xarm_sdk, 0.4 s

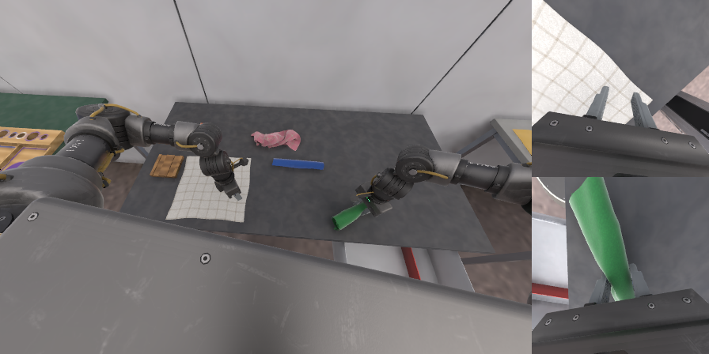R 428 -297 861, 0 0 -100, 83 55 0, 32. L 387 191 872, 2 -17 -99, -78 -61 9, 40. Base. Head 12 60. Camera 116 13 1523, 49 10 -87, 21 -98 0
right.set_servo_cartesian([427.7, -296.9, 861.2, 180.0, 0.2, 123.4])
right.set_gripper_position(248)
left.set_servo_cartesian([386.8, 191.3, 871.7, 174.8, -8.4, -51.2])
left.set_gripper_position(312)
base.move(0.0, 0.0, 0.0)
head.move(12.0, 60.0)

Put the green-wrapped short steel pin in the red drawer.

right.set_servo_cartesian([383.7, -364.8, 863.9, 180.1, -0.1, 132.3])
right.set_gripper_position(172)
left.set_servo_cartesian([386.2, 191.6, 871.9, 174.8, -8.4, -51.2])
